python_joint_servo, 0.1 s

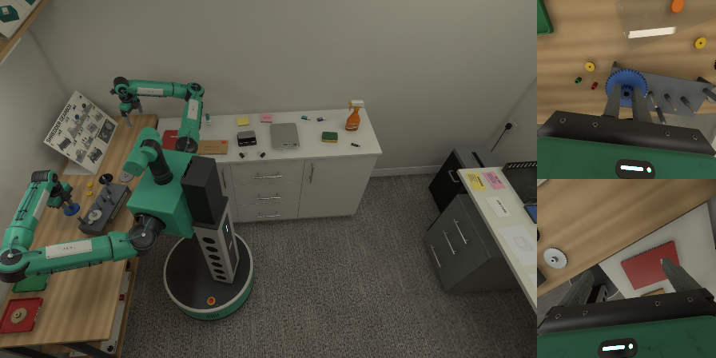R joints 114 79 -90 111 -77 110 -142, 457 -463 214, 1 0 -100, -8 -100 0, 110. L joints 118 37 -102 112 112 -87 72, 501 131 182, 1 1 -100, 1 -100 -1, 18. Torso joints 519. Base. Camera -552 720 1406, 13 -60 -79, -98 -20 0
right.servo_j([1.997, 1.381, -1.565, 1.934, -1.339, 1.928, -2.470])
right.gripper.move(0.110)
left.servo_j([2.067, 0.650, -1.780, 1.953, 1.960, -1.522, 1.258])
left.gripper.move(0.018)
torso.move(0.519)
base.move(0.000, 0.000, 0.000)

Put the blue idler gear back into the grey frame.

left.servo_j([2.073, 0.564, -1.751, 1.995, 1.988, -1.489, 1.380])
left.gripper.move(0.000)
